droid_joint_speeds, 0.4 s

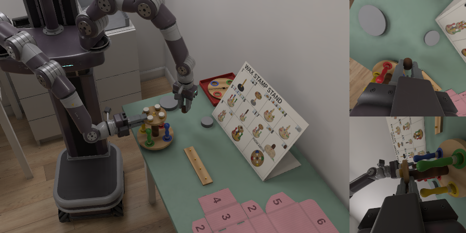R joints -45 98 3 48 -63 -75 117, 338 367 148, -25 97 0, -1 0 -100, 11. L joints 60 41 32 83 0 24 82, 264 545 127, 0 0 -100, 62 78 0, 24. Torso joints 877. Base. Camera 1444 370 1279, -70 8 -71, 11 99 0

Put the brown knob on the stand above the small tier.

[0.00, 0.00, 0.00, 0.00, 0.00, 0.00, 0.00, 1.00, -0.36, -0.53, -0.01, 0.40, 0.00, 0.14, 1.49, 1.00, 0.000, 0.000, 0.000, 0.000]
